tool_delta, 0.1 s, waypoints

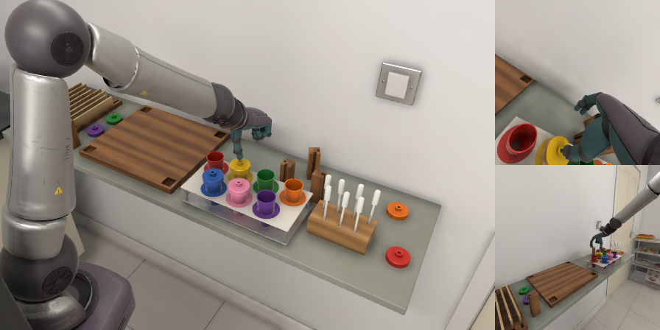R 0 630 856, 7 99 11, 56 -13 82, 68, tips 14 6 124, 24 88 125, 7 89 125, -10 40 66, -21 39 60. Base. Camera 762, 0 63 78, 100 1 0

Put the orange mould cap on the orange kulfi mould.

R501501500500500500501t501499500i500500500m500500500r500500500l500500500 B500501500
